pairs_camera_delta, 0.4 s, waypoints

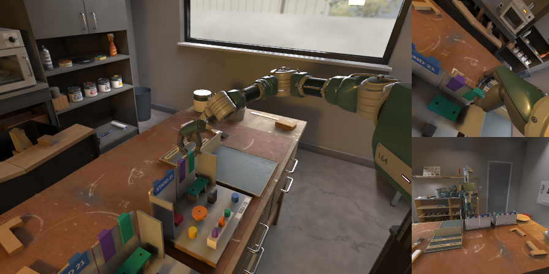R -57 54 887, -3 87 50, -89 -25 37, 21, tips 13 28 124, 24 65 125, 6 63 125, -10 43 56, -22 42 51. Base. Camera 656, 2 -87 -49

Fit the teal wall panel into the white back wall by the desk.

position x=+0 y=-1 z=-1 grip=-3 thumb thumb_x=+0 thumb_y=+3 thumb_z=+1 index index_x=-2 index_y=-1 index_z=+0 middle middle_x=-2 middle_y=-1 middle_z=+0 ring ring_x=+0 ring_y=-1 ring_z=+0 little little_x=+1 little_y=-1 little_z=+1 | base forward=+0 left=+0 turn_left=+0.0
